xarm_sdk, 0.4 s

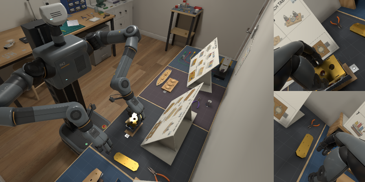R 582 -232 925, 1 -1 -100, 100 3 1, 60, tips 17 9 124, 27 85 125, 6 85 125, -13 40 66. L 602 7 903, -1 -1 -100, -100 -2 1, 40, tips 17 -17 124, 26 -72 124, 6 -75 124, -13 -42 57. Base. Camera 917 -446 1658, -40 59 -70, 81 59 3
right.set_servo_cartesian([582.5, -232.1, 924.9, 179.5, 0.4, 91.6])
right.set_gripper_position(528)
right.move_thumb(17.1, 8.8, 123.5)
right.move_index(27.0, 85.0, 124.8)
right.move_middle(5.6, 84.9, 124.5)
right.move_ring(-13.1, 39.9, 66.2)
left.set_servo_cartesian([602.2, 7.0, 902.8, 179.7, -0.5, -89.1])
left.set_gripper_position(353)
left.move_thumb(16.6, -17.2, 123.5)
left.move_index(25.8, -72.2, 124.1)
left.move_middle(5.6, -74.8, 124.2)
left.move_ring(-13.5, -42.3, 57.2)
base.move(0.0, 0.0, 0.0)

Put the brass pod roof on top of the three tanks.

right.set_servo_cartesian([582.5, -231.7, 924.9, 179.5, 0.4, 91.6])
right.set_gripper_position(527)
right.move_thumb(17.2, 8.5, 123.5)
right.move_index(26.5, 85.2, 124.8)
right.move_middle(5.6, 84.6, 124.6)
right.move_ring(-13.3, 40.0, 65.9)
left.set_servo_cartesian([603.5, 4.7, 887.4, 179.8, -0.6, -89.1])
left.set_gripper_position(222)
left.move_thumb(18.5, -31.6, 121.3)
left.move_index(25.8, -66.5, 122.9)
left.move_middle(5.6, -68.3, 122.5)
left.move_ring(-13.3, -41.6, 58.0)
